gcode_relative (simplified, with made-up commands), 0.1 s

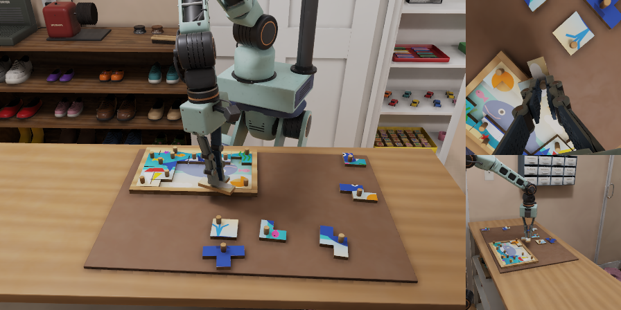R 558 138 88, 1 13 -99, 100 -7 1, 10. Base. Camera 1217 507 618, -76 -37 -54, -44 90 0

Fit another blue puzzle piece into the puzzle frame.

G91 G1 X-1.5 Y-25.4 Z-0.3 A0.1 B0.2 C5.2 S0.0
